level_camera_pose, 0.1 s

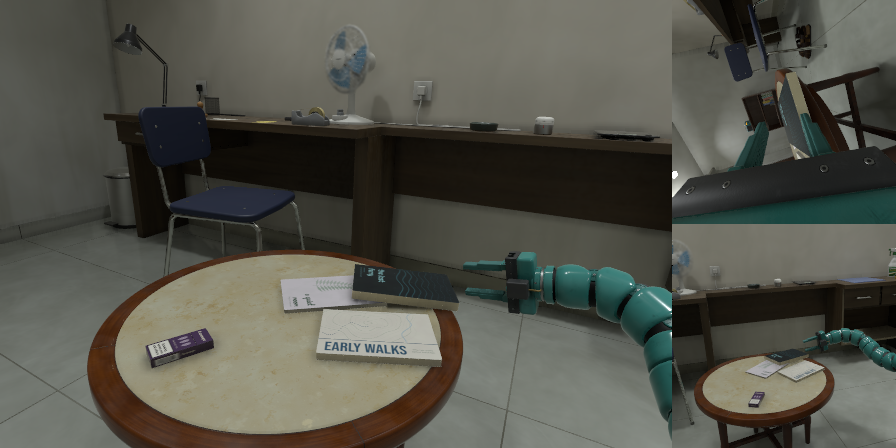R 288 345 733, -81 20 55, 17 98 -12, 46. Camera 852, 1 30 95, 100 -3 0
R572586433419520555517598488046

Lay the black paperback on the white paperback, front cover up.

R572593433414506550505600497046
